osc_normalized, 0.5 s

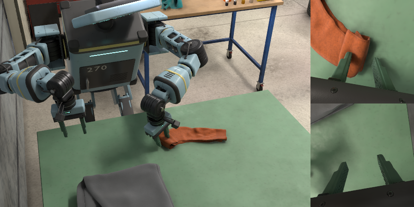R 574 -216 174, 2 11 -99, -15 -98 -11, 58. L 559 125 34, -12 23 -96, 46 -85 -26, 41. Base. Camera 1702 -267 1091, -77 24 -59, 30 95 0

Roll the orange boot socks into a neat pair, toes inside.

[0.000, 0.000, 0.000, 0.000, 0.000, 0.000, -0.06, -0.003, 0.005, -0.061, 0.031, 0.013, 0.001, 0.32, 0.000, 0.000, 0.000]
